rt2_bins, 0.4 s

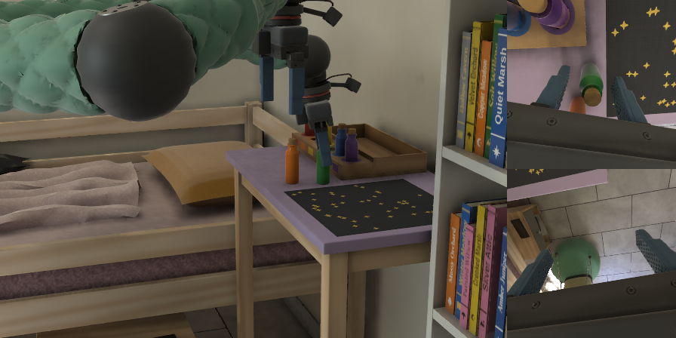R 664 -330 1015, 0 0 -100, 0 -100 0, 110. L 866 -78 839, 16 -6 -99, -32 -95 0, 56. Base. Camera 194 -1469 1249, 33 90 -27, 94 -35 -1

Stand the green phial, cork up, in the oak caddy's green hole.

0 128 128 128 128 128 128 0 128 127 127 128 128 128 126 128 128 128
